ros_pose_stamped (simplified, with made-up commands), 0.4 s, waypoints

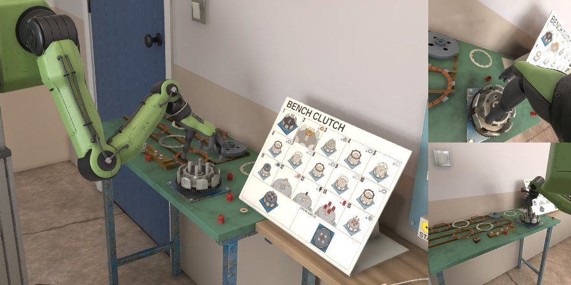R 434 -316 95, -2 -1 -100, 77 -64 -1, 94, tips 15 -8 124, 23 101 126, 6 102 125, -10 40 66. Base. Camera -581 -1610 844, 58 71 -40, 78 -63 1
pose: {position: {x: 0.4345, y: -0.3157, z: 0.0953}, orientation: {x: -0.905, y: -0.425, z: 0.009, w: 0.000}}
gripper: {position: 0.0943}
thumb: {thumb_x: 0.0153, thumb_y: -0.0080, thumb_z: 0.1243}
index: {index_x: 0.0234, index_y: 0.1011, index_z: 0.1255}
middle: {middle_x: 0.0061, middle_y: 0.1015, middle_z: 0.1249}
ring: {ring_x: -0.0102, ring_y: 0.0404, ring_z: 0.0660}
base: {forward: 0.0000, left: 0.0000, turn_left: 0.000}

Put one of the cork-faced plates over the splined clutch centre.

pose: {position: {x: 0.4850, y: -0.2850, z: 0.0953}, orientation: {x: -0.855, y: -0.519, z: 0.006, w: -0.010}}
thumb: {thumb_x: 0.0154, thumb_y: -0.0080, thumb_z: 0.1244}
index: {index_x: 0.0234, index_y: 0.1008, index_z: 0.1252}
middle: {middle_x: 0.0061, middle_y: 0.1016, middle_z: 0.1248}
ring: {ring_x: -0.0102, ring_y: 0.0408, ring_z: 0.0657}
